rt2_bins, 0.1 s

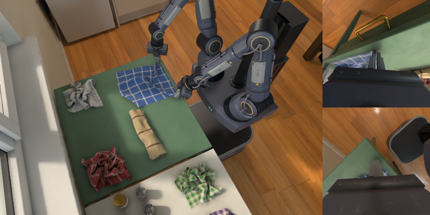R 306 -330 813, 0 1 -100, -80 60 0, 0. L 324 -62 823, 39 -27 -88, 57 82 0, 3. Base. Camera 651 490 1867, -19 -44 -88, -90 44 -3

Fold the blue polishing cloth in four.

0 128 128 129 128 128 127 255 128 128 128 128 128 128 244 128 128 128
